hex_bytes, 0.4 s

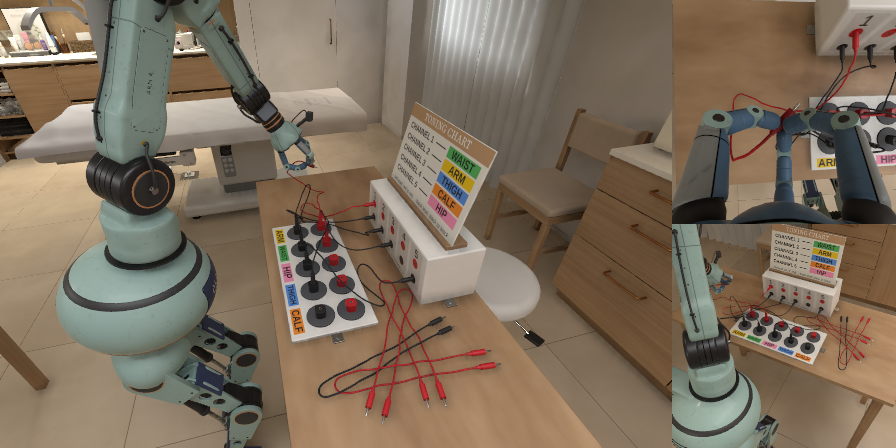R -92 446 954, 54 84 7, -22 23 -95, 7, tips 0 -13 132, 7 4 129, -11 7 132. Base. Camera 612, -1 57 82, 100 2 0

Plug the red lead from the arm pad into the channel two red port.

B859688DF99397C627FFF80080A7F08007FB80A800800800800800800
